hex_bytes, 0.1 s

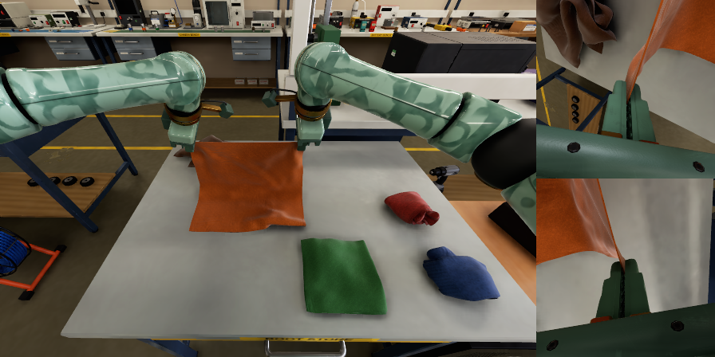R 85 294 440, 0 93 36, 0 -36 93, 2. L -203 301 444, -25 90 35, 0 36 -93, 2. Base. Head 0 43. Camera 1269, 0 68 73, 100 0 0

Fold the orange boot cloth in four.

7FE8318737F37FF800FFF81B7CF86D80F80B806FF0800800800800800
